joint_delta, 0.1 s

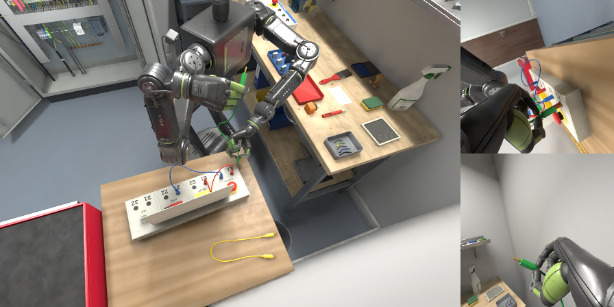R joints 48 52 37 123 90 -96 58, 345 -325 475, 45 77 -46, 85 -22 47, 0, tips 18 37 106, 19 55 108, 7 45 63, -10 42 56, -22 42 51. L joints 87 -9 -109 87 54 -4 -46, 354 -326 107, 53 -75 -39, 83 54 10, 0, tips 18 -35 107, 19 -54 108, 7 -43 64, -10 -41 57, -21 -40 52. Torso joints 468. Base. Camera 556 -703 894, -27 42 -87, 81 59 4

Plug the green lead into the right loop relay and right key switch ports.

R452455557497544481342500t500505498i501495498m500499500r500499501l500500500 L419548624569462354466501t500493497i501506497m500500499r500500500l500500499 B500500500
